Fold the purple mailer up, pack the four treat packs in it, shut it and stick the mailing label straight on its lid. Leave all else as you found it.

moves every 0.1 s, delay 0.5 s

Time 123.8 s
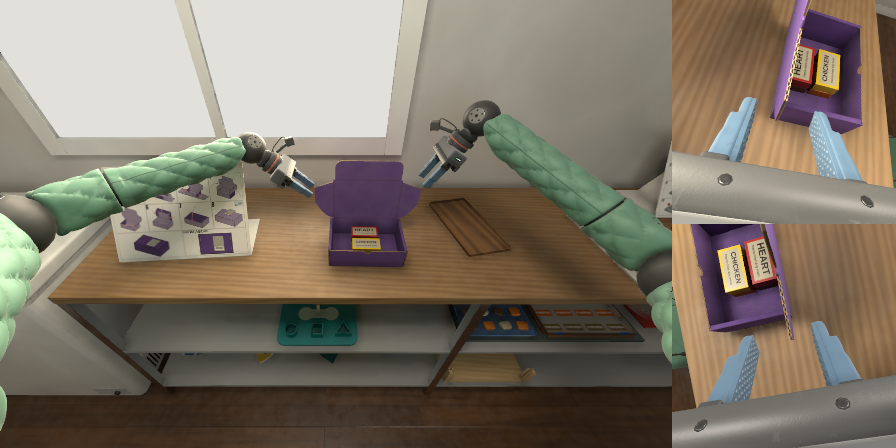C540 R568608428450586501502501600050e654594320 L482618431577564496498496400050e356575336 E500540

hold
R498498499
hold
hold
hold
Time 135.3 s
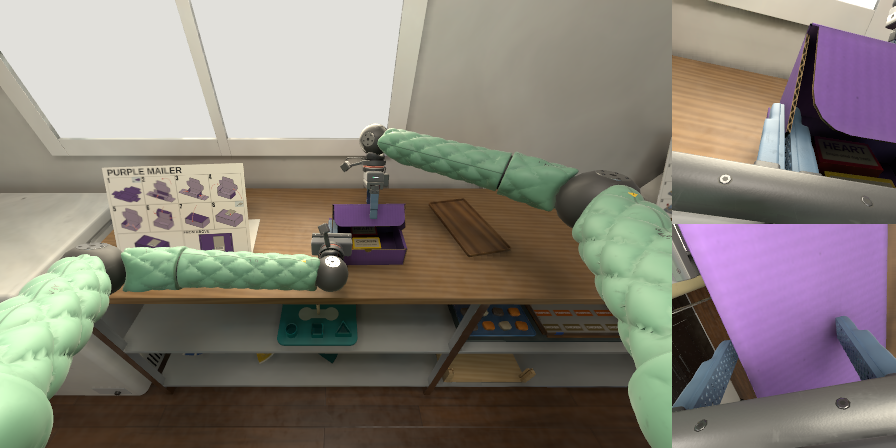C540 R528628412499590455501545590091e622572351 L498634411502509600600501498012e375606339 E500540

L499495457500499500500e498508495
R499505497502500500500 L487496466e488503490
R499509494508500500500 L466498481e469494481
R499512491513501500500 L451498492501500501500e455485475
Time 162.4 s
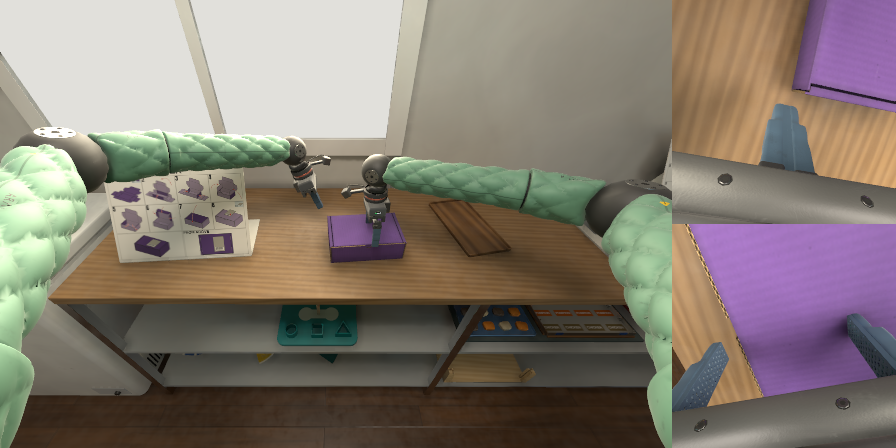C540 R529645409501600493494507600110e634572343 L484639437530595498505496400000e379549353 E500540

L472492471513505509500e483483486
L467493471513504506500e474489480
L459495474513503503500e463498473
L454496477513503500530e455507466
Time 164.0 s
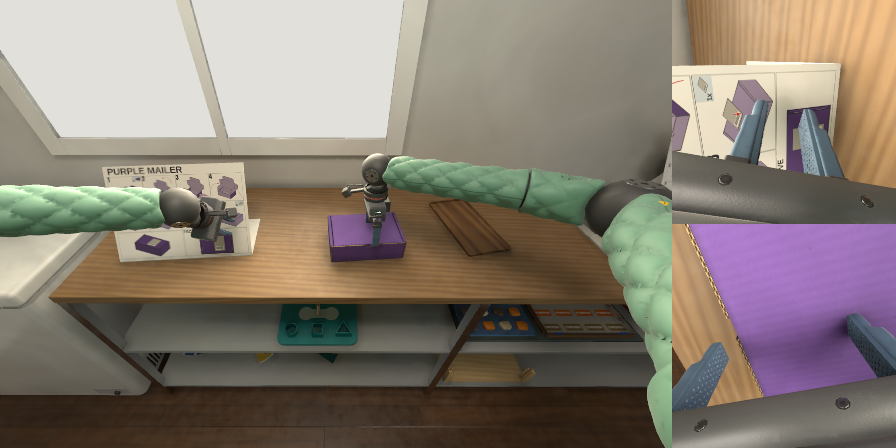C540 R530644410501600493494507600110e634572344 L415632403516576563483565426030e318545290 E500540

L447499496509501497500
L448500496509500497500
L446500496509499498500
L447499496509499498500
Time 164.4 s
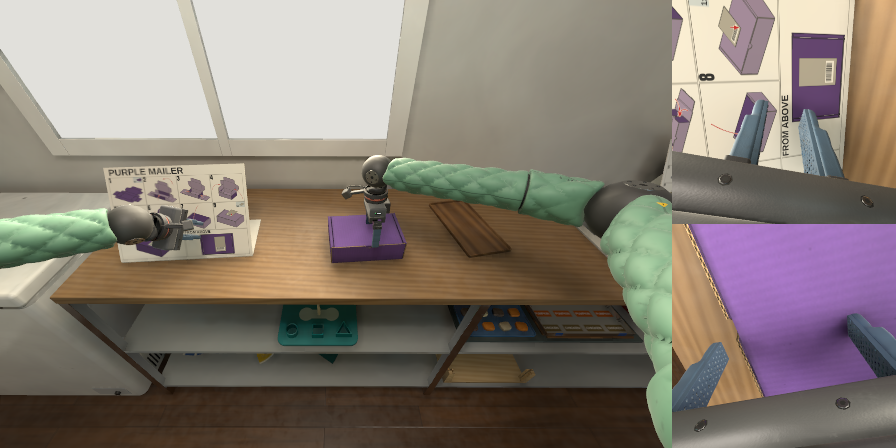C540 R530645410501600492494508600110e635573344 L392633402522566572481575437030e309553266 E500540

L447499497509499497500
L447498497509499497500
L447499497509500498500
L447499498509500498500
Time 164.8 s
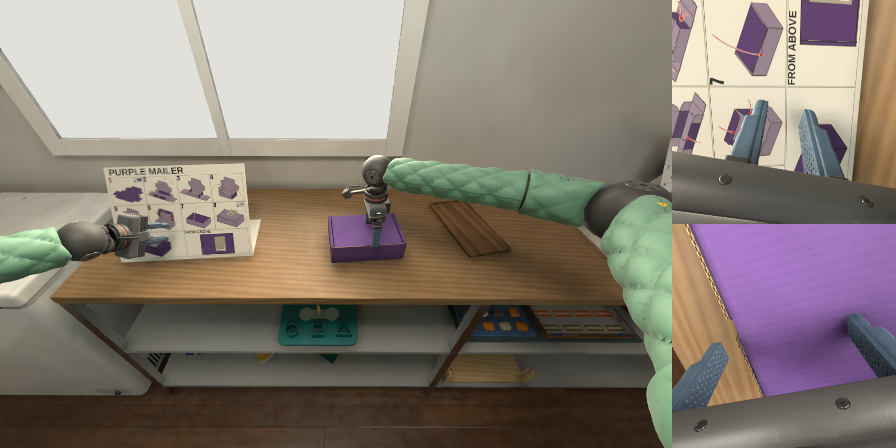C540 R530645410501600492494508600110e635573345 L368634400525555580484584448030e306556249 E500540

L445498499509500497500
L447498502510500497500
L449500511511501497500
L452501521512501497500
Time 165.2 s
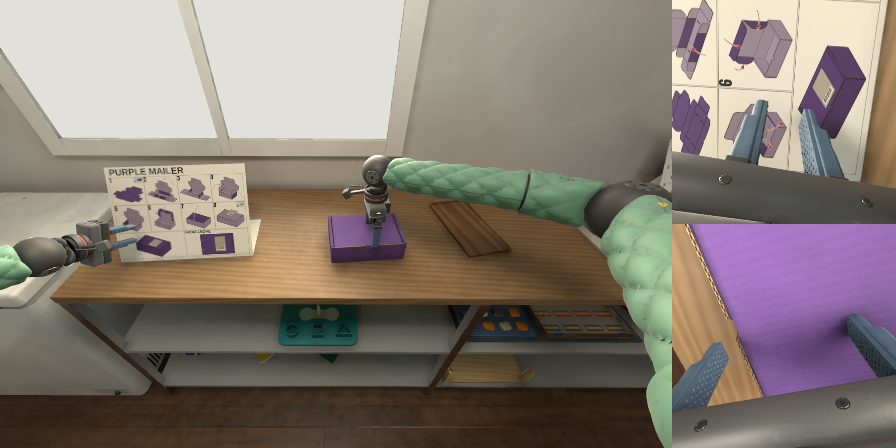C540 R530645410501600492494508600110e635573345 L347634400526544586488590458030e305557240 E500540

L456503529512501497500
L463503531511501497500
L479500520507501498500
L495498506
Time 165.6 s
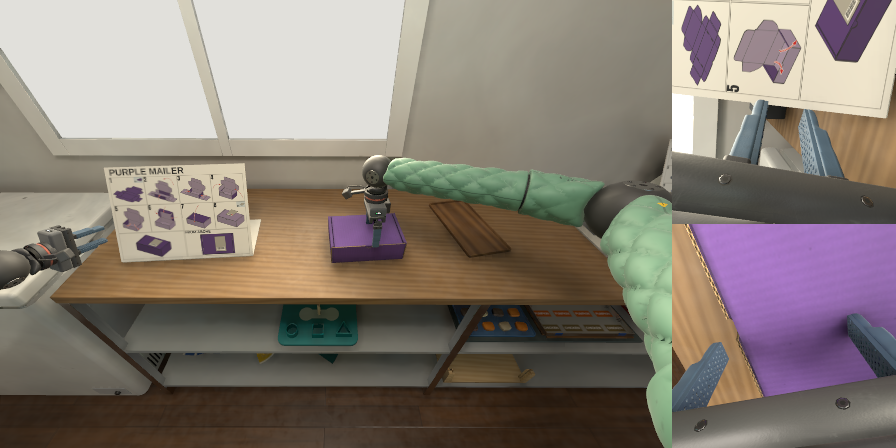C540 R530645410501600493494508600110e635573345 L321635402529528592492596474030e305558240 E500540

hold
L502497498
hold
hold
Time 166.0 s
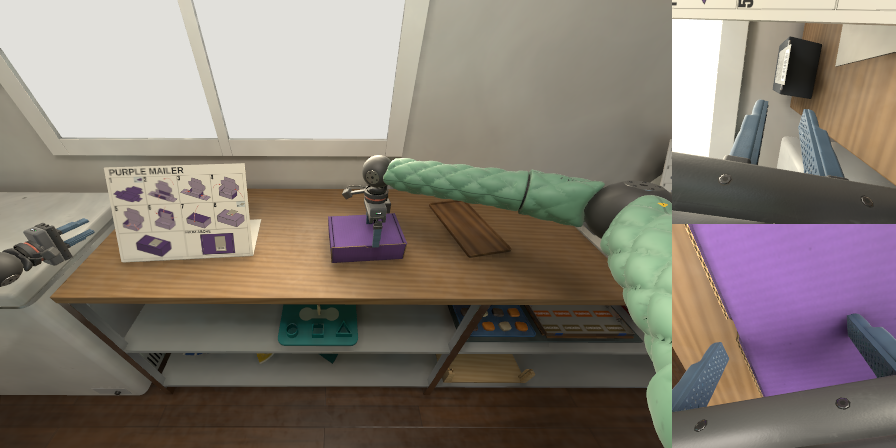C540 R531645410501600492494508600110e635573344 L305637413532512594496599488030e308560256 E500540

L502499500
L503499500
hold
hold
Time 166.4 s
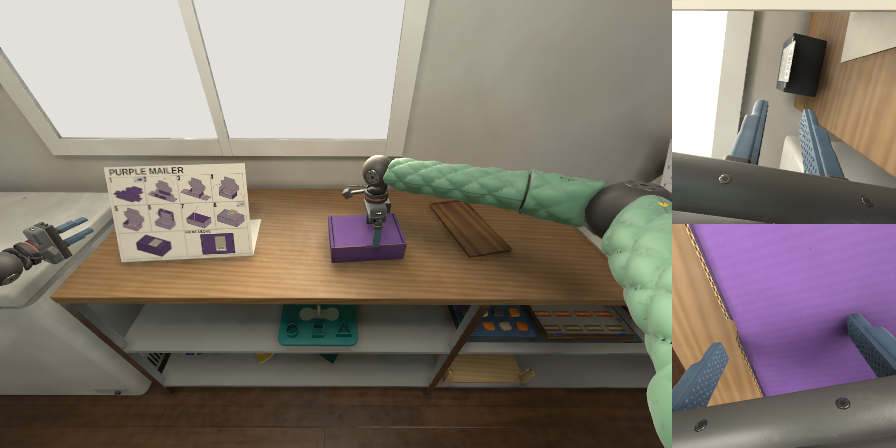C540 R530645410501600493494508600110e635573345 L305637413532512594496599489030e307560256 E500540

R501497498 L503498502
R501481498 L507501516
R501465499499500500460 L512504531501500500500
R501472500499500500460 L515506539
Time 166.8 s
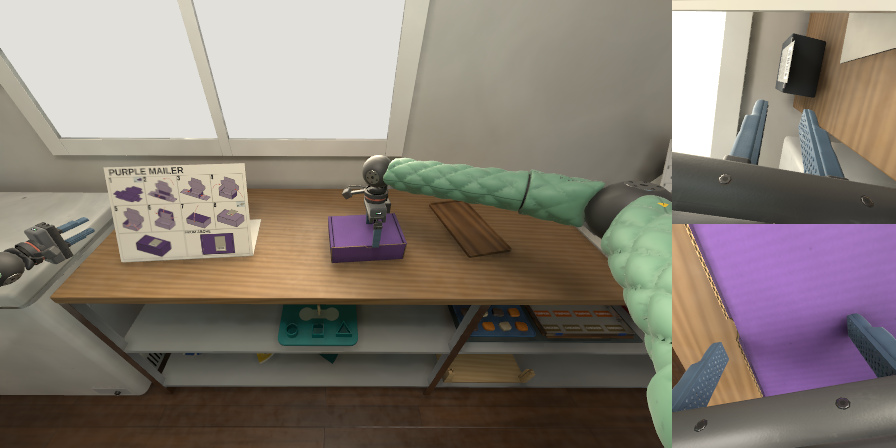C540 R530645410501600492494508600110e635573344 L305637413532512594496599488030e307560256 E500540

R501490499499500500460 L515506539e515509552
R501498499500500500460 L515505539e517508551
R502498499501500500460 L513503538501499500500e519511549
R501497498500500500460 L514505538
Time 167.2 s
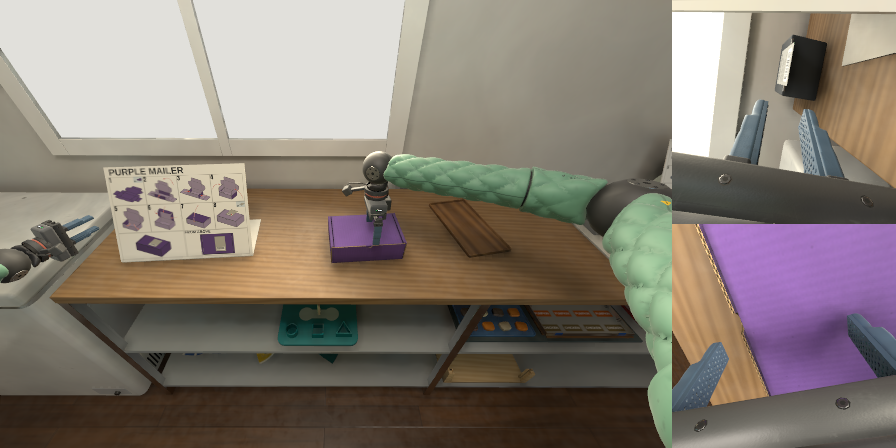C540 R530640410501600492494508599110e635572345 L307638419532512594496599489030e308561259 E500540

R501499498500500500460 L514505537
L513504533501500500500
L511502527502500499500
L510501526503499499500
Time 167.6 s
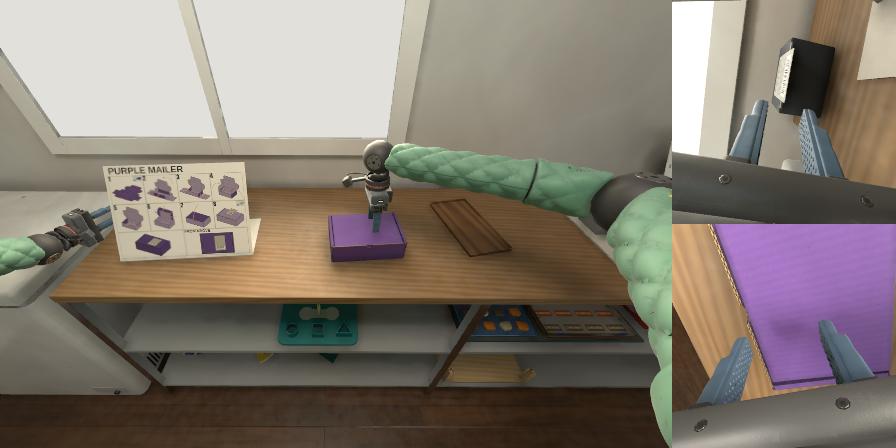C540 R530635409501600491494509599052e636569344 L313641436532511594496599489030e313563277 E500540

L509501524e523514536
L506499513501500500500
L503496504
hold
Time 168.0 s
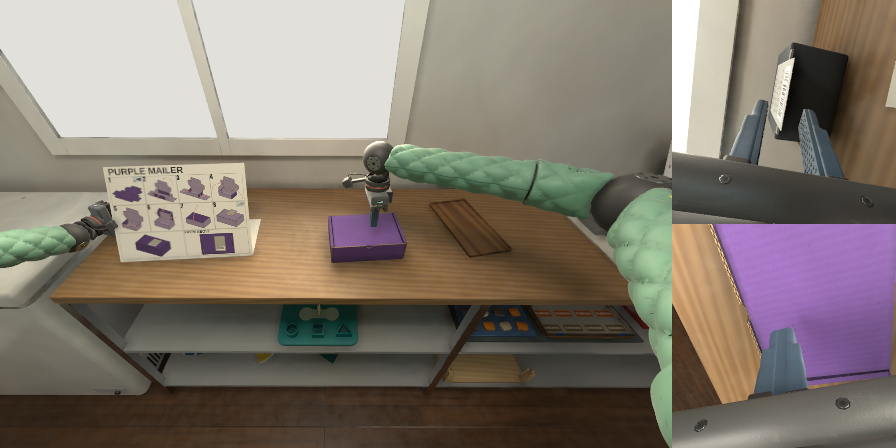C540 R530636409501600491494509599000e636569344 L319644453532509594497600491030e322569295 E500540

L501498498500499500470
hold
hold
hold
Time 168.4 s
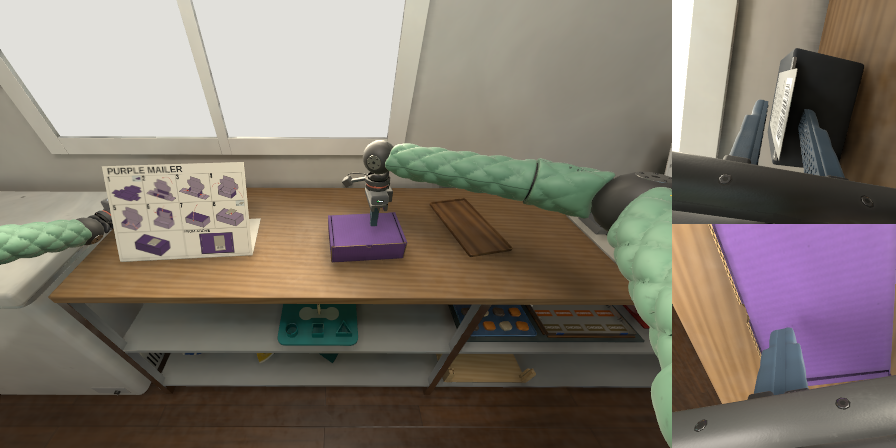C540 R530635409501600491494509599000e636569343 L321644460532507594498600493030e326571302 E500540

R500497502 L500497497
R495490517503500500500 L496485485
R489482533506500501500e477492515 L493473474
R485478538508500501500e473490517 L493477479
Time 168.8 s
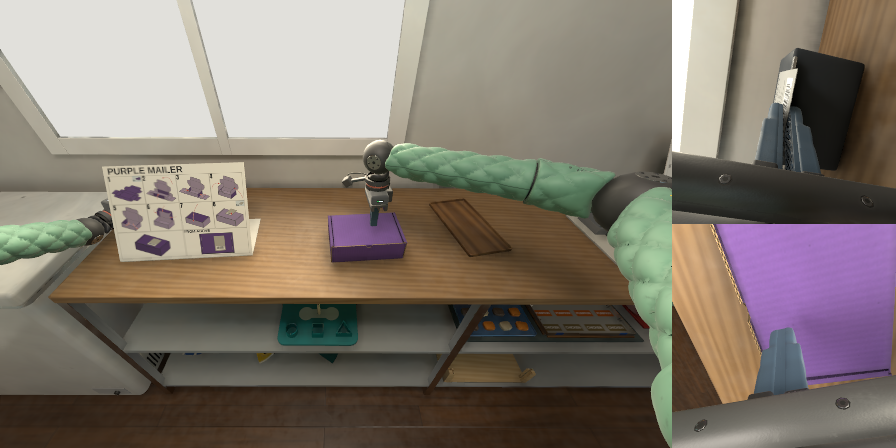C540 R530635409501600491494509599000e636569344 L321644460531507595498600494001e326571302 E500540

R487479536508500500500e473492516 L499489491
R494488523 L502497499
hold
hold
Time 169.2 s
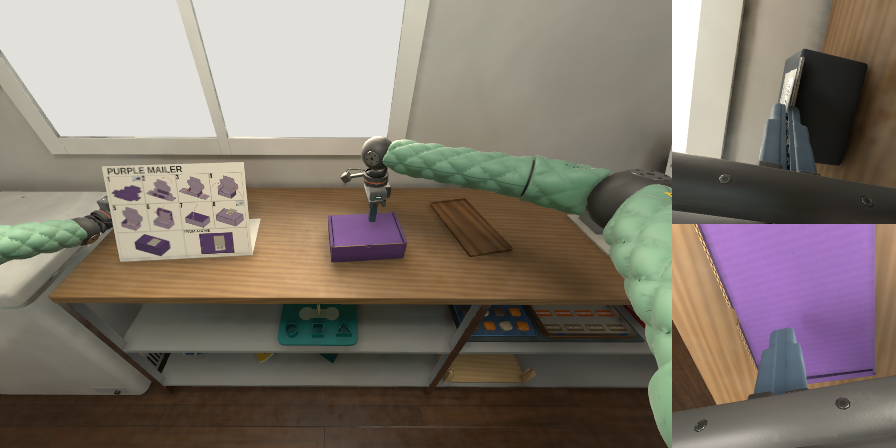C540 R528631416501600495494505600000e632566346 L319639454531507595498600493000e321567294 E500540

R501498498501500501500
hold
hold
hold
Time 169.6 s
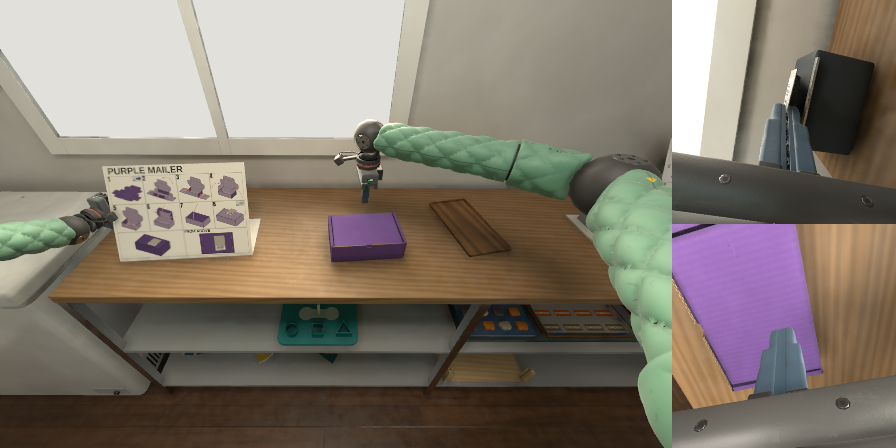C540 R524626428501600502494498600000e627563350 L319637453531507595498600493000e320566293 E500540

hold
R502499499
R503499499
hold
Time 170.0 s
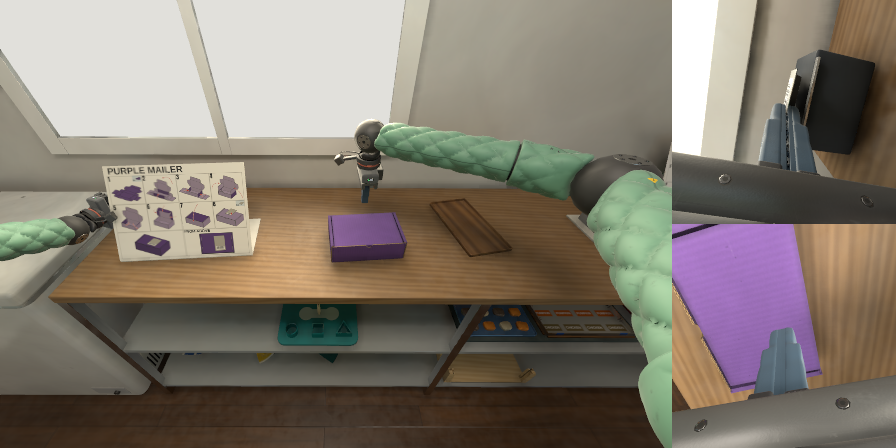C540 R524626427500600503494497600000e627564350 L319637453531507595498600493000e320566293 E500540

hold
hold
hold
L487489482
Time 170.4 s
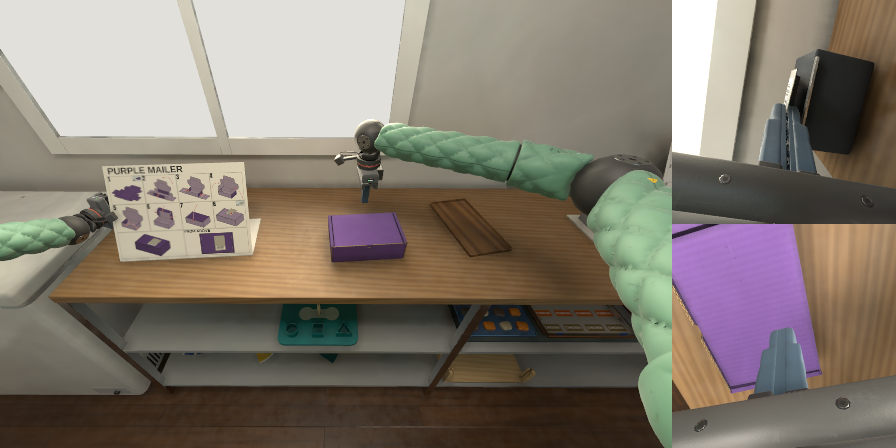C540 R525626427500600503494497600000e627564350 L319637453532507595498600493000e320566292 E500540

R501499499 L474480465
L470476454e485488468
L477477452e486489466
L486480450498500501500e486490460
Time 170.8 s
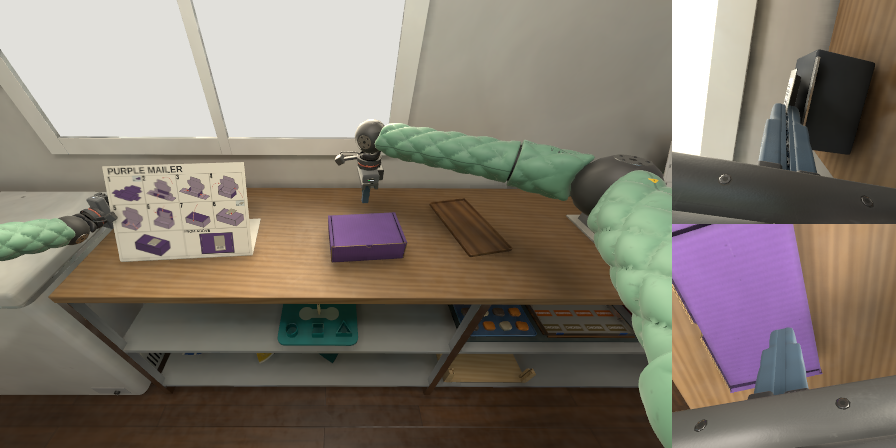C540 R525626427500600503494497600000e627564350 L319637453531507595498600493000e320566293 E500540

L496484449497500501500e487492455
L501485446497499501500e488494451
L504486446497499501500
L505485446497500501500
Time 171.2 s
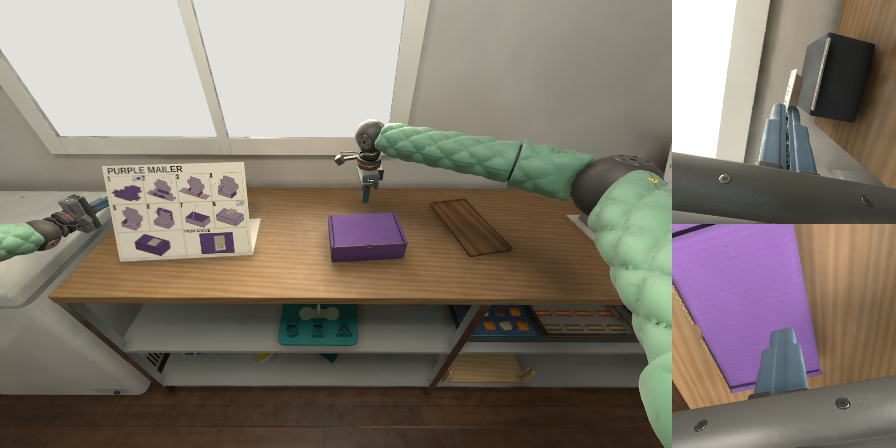C540 R525626427500600503494497600000e627564350 L309630438531507595498600493000e314561280 E500540

L505485445497500501500
L507485446497500501500
L511485448497499501500
L522486455495499501500
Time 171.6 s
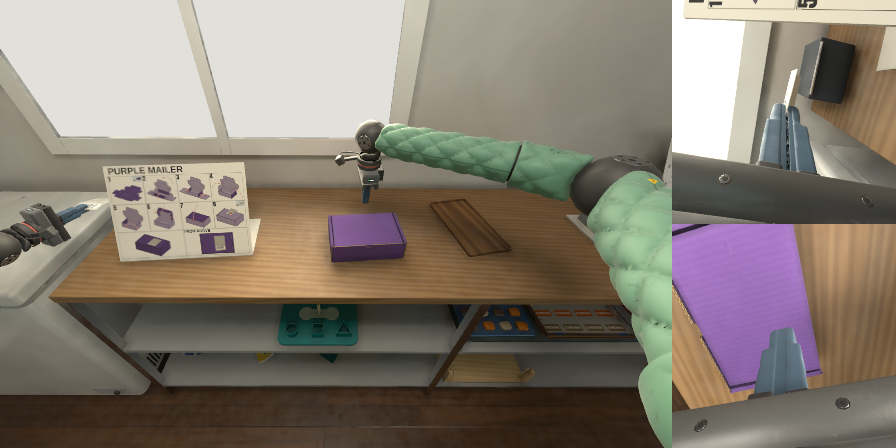C540 R525626428500600503494497600000e627564350 L307623413529512595496599489000e306557248 E500540

L535488465494499501500
L546490478494499502500
L553492489494498502500
L555493496494498502500
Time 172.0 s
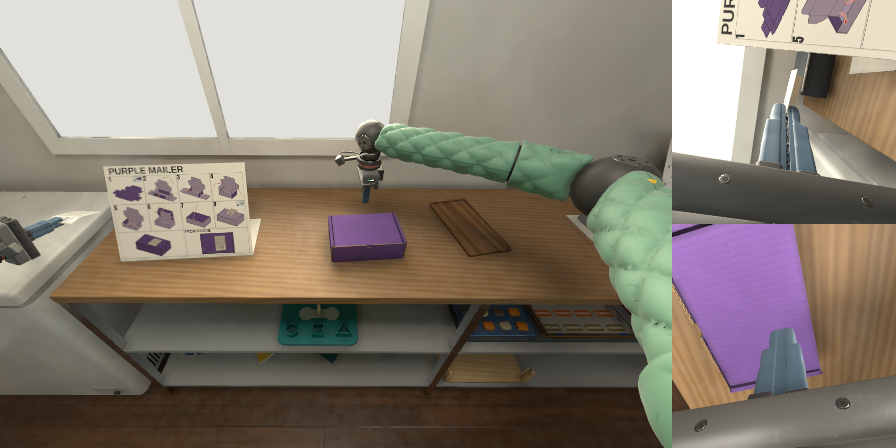C540 R525626428500600503494497600000e627564351 L309618393528516595495599485000e306558227 E500540

L554493497495499501500
L555494498496499501500
L554495500496499501500e497507520
L555497502e496503526
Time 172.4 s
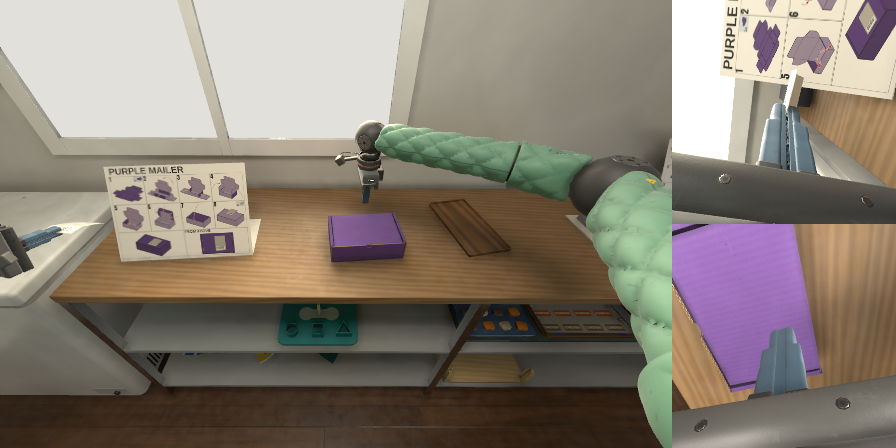C540 R525626429500600503494497600000e627564351 L325614381525525594493597476000e307556210 E500540

L556499503499499500500
L555498505
L556499505
L554500505
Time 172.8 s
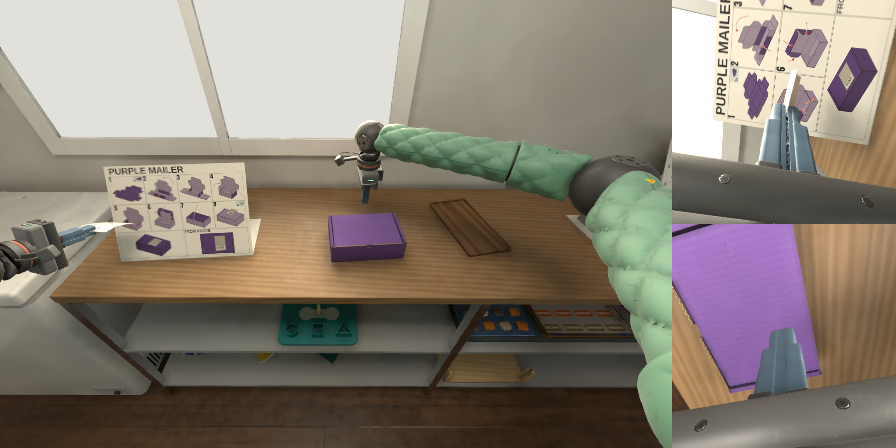C540 R525626429500600503494497600000e626564351 L352611380522533592492594468000e307559211 E500540

L556500505
L556500506501500500500
L556501506502500500500
L556501507503500500500
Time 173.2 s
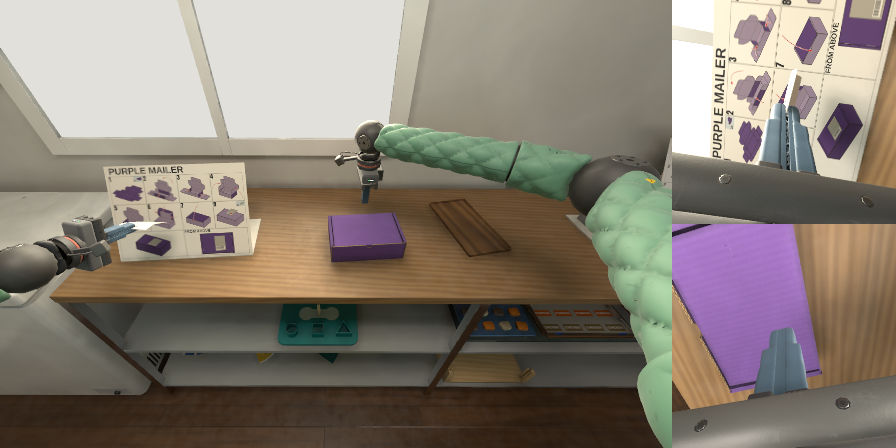C540 R525626428500600503494497600000e626564351 L376612382521534592493594467000e305560224 E500540

L556501507503500499500
L555501507503500499500
L556501507503501499500e520497572
L555501507503501500500
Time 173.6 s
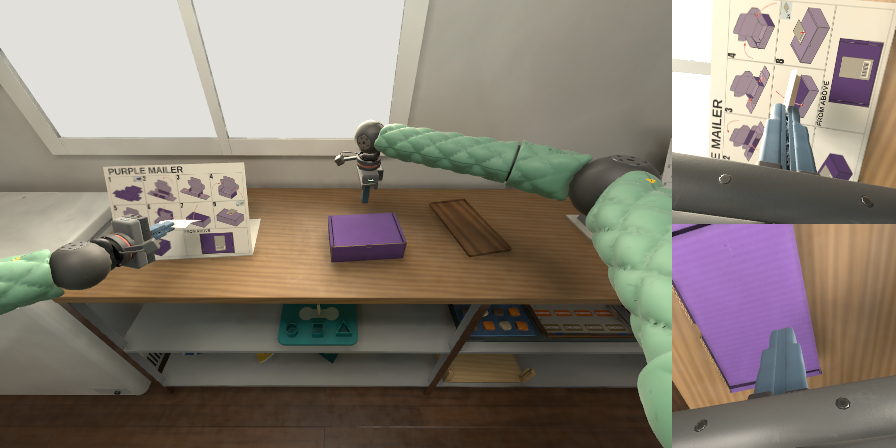C540 R524626428500600503494497600000e626564351 L397613384520533592493594468000e305557240 E500540

L555500507503501500500
L556501507503500499500e532505569
L554502507503500499500e536506566
L556501508503501500500e538507563
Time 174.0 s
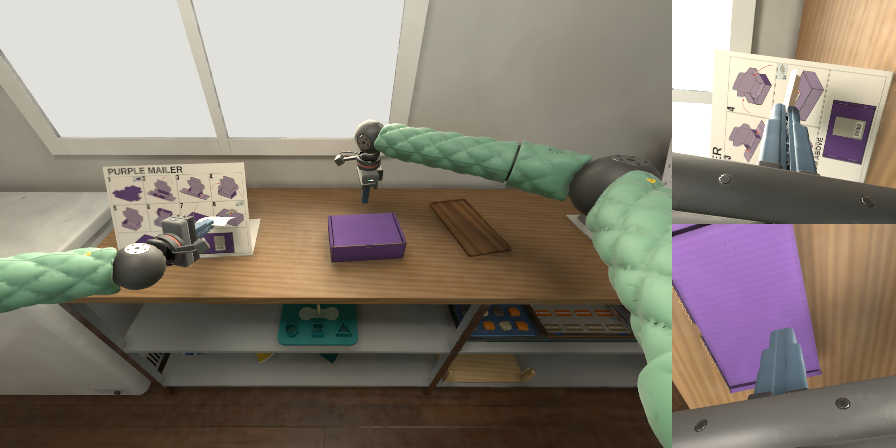C540 R524626428500600503494497600000e626564351 L421614388521529594494596472000e309555267 E500540

L554502508503500500500e541510559
L554504507503500499500e544512556
L555506508503500499500e548514554
L553506510503500500500e548515548
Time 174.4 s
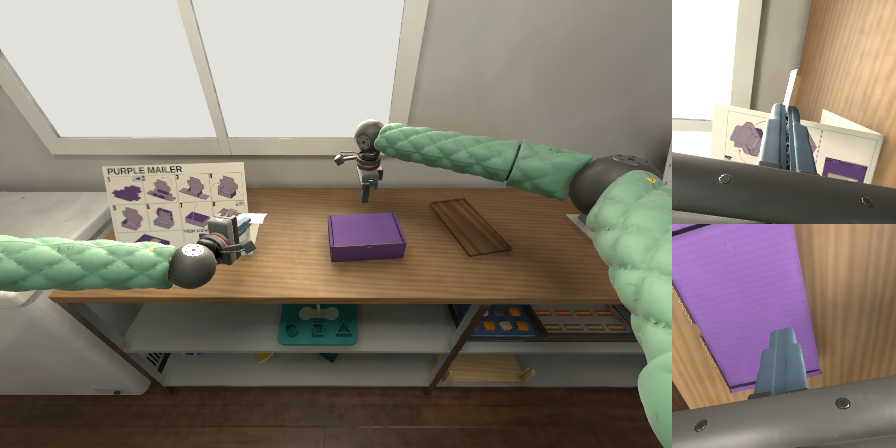C540 R524626428500600503494497600000e626563350 L448615391522524595495597477000e324555302 E500540

L552508511504500500500e548518543
L554509511504500499500e550522540
L553509510503500499500e552520536
L552509510503500499500e552518532
